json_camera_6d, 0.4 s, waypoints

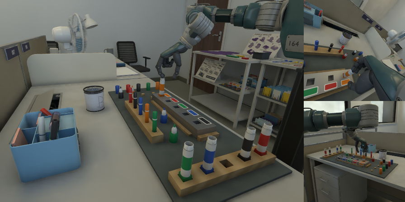R 68 -107 744, -5 93 36, -97 -13 22, 32, tips 15 22 124, 23 70 124, 6 69 124, -10 40 66, -22 39 59. Base. Camera 304, 3 -93 -36
{"arm": {"position": [0.068, -0.107, 0.744], "rotation": [-0.253, 0.335, -0.908, -0.966, -0.133, 0.220], "gripper": 0.032, "thumb": [0.015, 0.022, 0.124], "index": [0.023, 0.070, 0.124], "middle": [0.006, 0.069, 0.124], "ring": [-0.010, 0.040, 0.066], "little": [-0.022, 0.039, 0.059]}, "base": [0.000, 0.000, 0.000]}

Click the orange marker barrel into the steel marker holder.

{"arm": {"position": [0.070, -0.086, 0.756], "rotation": [-0.252, 0.342, -0.905, -0.967, -0.118, 0.225], "gripper": 0.035, "thumb": [0.015, 0.022, 0.124], "index": [0.024, 0.072, 0.125], "middle": [0.006, 0.072, 0.126], "ring": [-0.010, 0.040, 0.066], "little": [-0.021, 0.039, 0.060]}, "base": [0.000, 0.000, 0.000]}
